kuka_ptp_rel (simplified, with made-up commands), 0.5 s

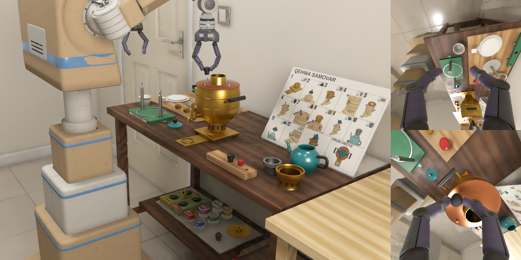R joints 120 5 -126 74 -66 37 -157, 465 -158 1041, 0 -1 -100, 70 -71 1, 19, tips 0 -16 145, 0 19 146. L joints 119 46 -121 86 -73 32 -57, 428 340 1030, -2 -25 -97, 99 -12 1, 56, tips 0 37 146, 0 -36 147. Torso joints 538. Base. Camera -539 -1492 1392, 55 76 -34, 82 -58 1

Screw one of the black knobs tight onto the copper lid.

R: PTP_REL {A1 0.04, A2 0.34, A3 0.05, A4 0.41, A5 0.02, A6 -0.20, A7 0.04}
R: GRIP(3.7)
L: GRIP(56.4)
